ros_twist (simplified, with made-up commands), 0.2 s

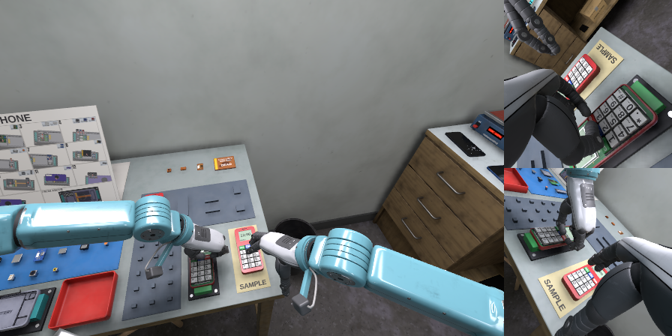R 348 51 908, -11 14 -98, 57 82 6, 96, tips 15 -12 123, 21 106 124, 4 106 125. L 362 208 851, 4 17 -99, -46 88 13, 3, tips 18 -33 107, 18 -58 108, 7 -45 63. Base. Camera 119 22 1455, 68 19 -71, 27 -96 0

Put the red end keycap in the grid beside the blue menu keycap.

right_twist: {linear: {x: 0.000, y: 0.000, z: 0.000}, angular: {x: 0.00, y: 0.00, z: 0.00}}
right_gripper: {position: 0.096}
right_thumb: {thumb_x: 0.000, thumb_y: 0.000, thumb_z: 0.000}
right_index: {index_x: 0.000, index_y: 0.000, index_z: 0.000}
right_middle: {middle_x: 0.000, middle_y: 0.000, middle_z: 0.000}
left_twist: {linear: {x: 0.000, y: 0.000, z: 0.000}, angular: {x: 0.00, y: 0.00, z: 0.00}}
left_gripper: {position: 0.004}
left_thumb: {thumb_x: 0.000, thumb_y: 0.020, thumb_z: 0.010}
left_index: {index_x: -0.005, index_y: -0.020, index_z: 0.010}
left_middle: {middle_x: 0.000, middle_y: 0.000, middle_z: 0.000}
cmd_vel: {linear: {x: 0.000, y: 0.000}, angular: {z: 0.00}}
